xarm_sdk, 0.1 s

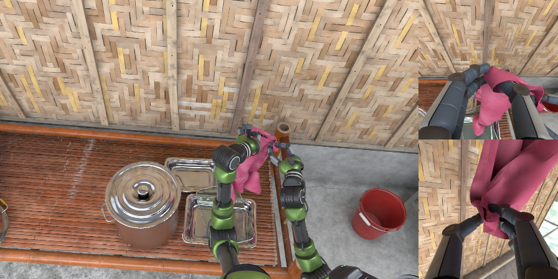R 701 76 607, 86 50 -8, -50 83 -25, 0, tips 0 -6 142, 12 8 144, -12 6 144. L 719 187 670, 92 -10 -38, -10 -99 0, 0, tips 0 5 146, 12 -5 147, -12 -3 148. Camera -176 384 1783, 60 -3 -80, 4 -100 7
right.set_servo_cartesian([700.9, 76.3, 606.6, -107.7, 75.0, -77.0])
right.set_gripper_position(0)
right.move_thumb(0.0, -5.7, 141.9)
right.move_index(11.5, 7.7, 144.5)
right.move_middle(-11.5, 6.2, 143.9)
left.set_servo_cartesian([719.3, 186.8, 670.0, 179.8, -68.0, -5.7])
left.set_gripper_position(0)
left.move_thumb(0.0, 5.3, 146.0)
left.move_index(11.5, -4.9, 147.5)
left.move_middle(-11.5, -3.4, 147.5)

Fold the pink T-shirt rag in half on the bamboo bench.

right.set_servo_cartesian([705.5, 70.6, 620.9, -149.7, 73.4, -107.0])
right.move_thumb(0.0, 13.8, 129.8)
right.move_index(11.5, -9.9, 135.7)
right.move_middle(-11.5, -9.1, 136.2)
left.set_servo_cartesian([718.9, 189.0, 667.4, 179.8, -64.8, -9.2])
left.move_thumb(0.0, -24.6, 125.8)
left.move_index(11.5, 20.2, 133.6)
left.move_middle(-11.5, 22.3, 133.0)
